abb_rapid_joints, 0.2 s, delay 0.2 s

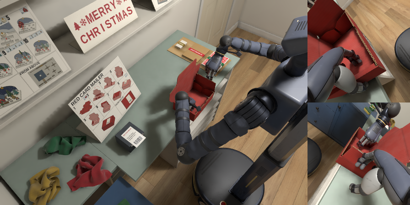R joints 41 41 -47 107 86 -80 -49, 437 -113 987, 0 0 -100, -14 99 0, 47, tips 15 15 125, 24 77 126, 6 78 125, -10 40 66, -22 39 60. L joints 22 42 -43 111 64 -72 -39, 401 142 881, -1 12 -99, -13 98 12, 50, tips 15 -14 124, 24 -79 125, 7 -79 125, -10 -40 66, -21 -39 60. Torso joints 798. Base. Camera -45 852 2033, 44 -42 -79, -69 -73 0
T_ROB_R: MoveAbsJ [41.4,40.5,-46.9,106.6,85.6,-80.2,-48.9], vmax, fine, tool0;
T_ROB_R: g_MoveTo 47.4;
T_ROB_R: Set_thumb [15.0,15.0,124.8];
T_ROB_R: Set_index [23.9,76.8,125.6];
T_ROB_R: Set_middle [6.0,77.9,125.4];
T_ROB_R: Set_ring [-10.0,40.4,66.1];
T_ROB_R: Set_little [-21.6,38.9,59.7];
T_ROB_L: MoveAbsJ [21.9,41.9,-42.8,110.8,63.7,-71.9,-38.9], vmax, fine, tool0;
T_ROB_L: g_MoveTo 50.4;
T_ROB_L: Set_thumb [14.8,-14.0,124.4];
T_ROB_L: Set_index [23.6,-79.5,125.4];
T_ROB_L: Set_middle [6.8,-79.2,124.7];
T_ROB_L: Set_ring [-9.7,-40.0,65.9];
T_ROB_L: Set_little [-21.4,-39.0,59.6];
Set_torso [797.7];
Set_base [0.0,0.0,0.0];

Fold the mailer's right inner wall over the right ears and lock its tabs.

T_ROB_R: MoveAbsJ [42.3,35.4,-49.7,106.6,81.4,-79.2,-44.4], vmax, fine, tool0;
T_ROB_R: g_MoveTo 32.7;
T_ROB_R: Set_thumb [15.4,27.9,122.8];
T_ROB_R: Set_index [22.9,69.3,124.6];
T_ROB_R: Set_middle [6.1,69.8,123.8];
T_ROB_R: Set_ring [-10.0,40.4,64.1];
T_ROB_R: Set_little [-20.9,38.9,58.1];
T_ROB_L: MoveAbsJ [22.0,41.2,-44.1,109.6,61.7,-72.4,-38.8], vmax, fine, tool0;
T_ROB_L: g_MoveTo 35.3;
T_ROB_L: Set_thumb [14.1,-24.4,123.3];
T_ROB_L: Set_index [23.7,-77.9,126.1];
T_ROB_L: Set_middle [6.5,-79.6,125.5];
T_ROB_L: Set_ring [-9.8,-40.0,65.6];
T_ROB_L: Set_little [-21.2,-39.0,59.6];
Set_torso [796.9];
Set_base [0.0,-0.1,0.0];
